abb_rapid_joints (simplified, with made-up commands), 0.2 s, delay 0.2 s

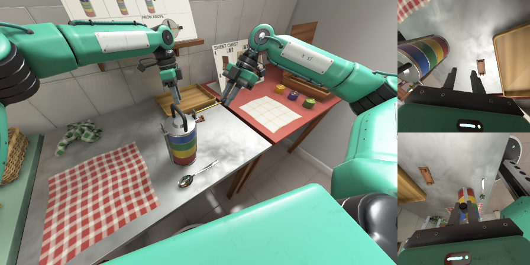R joints 98 62 -80 107 -55 88 -58, 510 -251 202, -14 50 -86, -96 -28 -1, 17. L joints 113 1 -111 63 136 -86 127, 616 -87 176, -24 -12 -96, 93 -31 -20, 35. Torso joints 495. Base. Camera 131 -27 485, 65 -21 -73, -30 -95 0
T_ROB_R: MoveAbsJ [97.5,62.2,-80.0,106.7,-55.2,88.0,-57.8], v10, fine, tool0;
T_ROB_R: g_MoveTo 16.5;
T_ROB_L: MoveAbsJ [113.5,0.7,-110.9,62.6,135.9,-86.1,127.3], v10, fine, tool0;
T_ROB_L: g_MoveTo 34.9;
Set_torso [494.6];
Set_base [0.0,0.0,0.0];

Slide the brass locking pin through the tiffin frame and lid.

T_ROB_R: MoveAbsJ [97.4,59.5,-79.5,109.7,-55.8,85.4,-53.2], v150, fine, tool0;
T_ROB_R: g_MoveTo 0.0;
Set_base [-0.2,-0.1,0.0];
